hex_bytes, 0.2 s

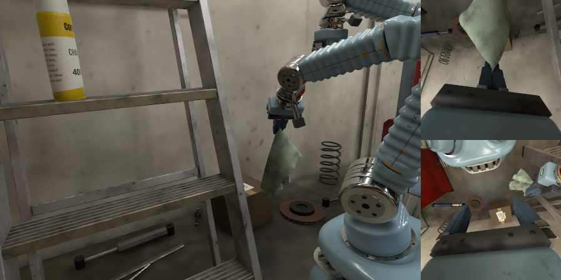R 374 14 811, 0 100 0, -89 0 -45, 94. L 209 185 784, -3 78 62, -100 -6 3, 6. Camera 794, -1 26 97, 100 5 0

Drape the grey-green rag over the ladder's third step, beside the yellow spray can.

8008008008008008000008D48475B678D7B1798FF5
